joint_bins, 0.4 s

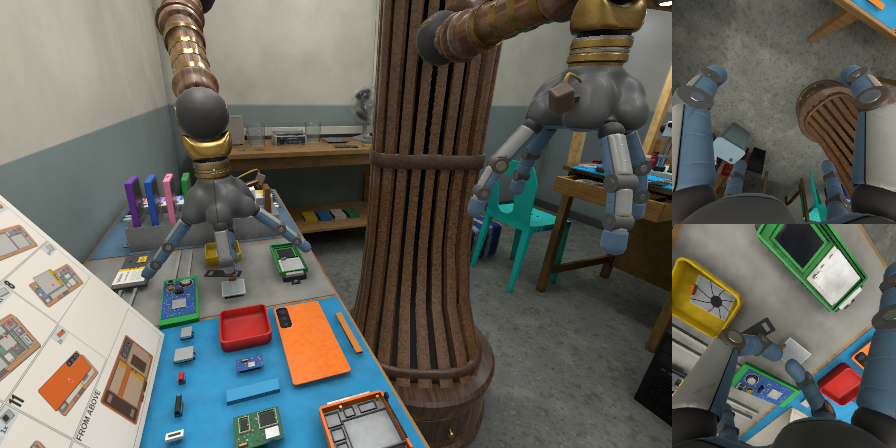R joints 82 65 -128 91 63 -56 8, 475 -495 41, -2 6 -100, 96 28 0, 12, tips 0 -16 163, 146 0 157, 0 16 163, -145 0 159. L joints -80 46 89 99 -46 -97 74, 587 16 214, 0 0 -100, 0 -100 0, 195, tips 0 110 179, 110 0 179, 0 -110 179, -110 0 179. Torso joints 610. Base. Camera 1037 -287 362, -93 -1 -37, -2 100 2

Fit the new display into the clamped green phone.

127 121 128 115 132 134 119 16 128 128 128 128 128 128 128 128 128 128 128 128 128 128 128 128 128 128 128 255 128 128 128 128 128 128 128 128 128 128 128 128 128 128 128 128
